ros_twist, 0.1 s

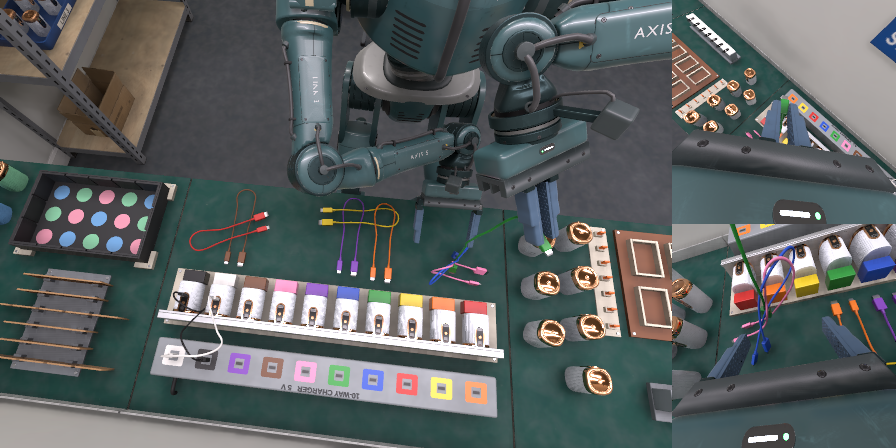R 359 73 85, 79 1 -61, 1 -100 0, 100. L 450 103 410, 65 40 -65, 53 -85 1, 11. Base. Camera 616 -124 825, -34 -4 -94, -10 99 -1

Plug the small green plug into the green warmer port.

right_twist: {linear: {x: 0.000, y: 0.000, z: 0.000}, angular: {x: 0.00, y: 0.00, z: 0.00}}
right_gripper: {position: 0.100}
left_twist: {linear: {x: -0.053, y: 0.028, z: 0.014}, angular: {x: 0.00, y: 0.00, z: 1.11}}
left_gripper: {position: 0.000}
cmd_vel: {linear: {x: 0.000, y: 0.000}, angular: {z: 0.00}}
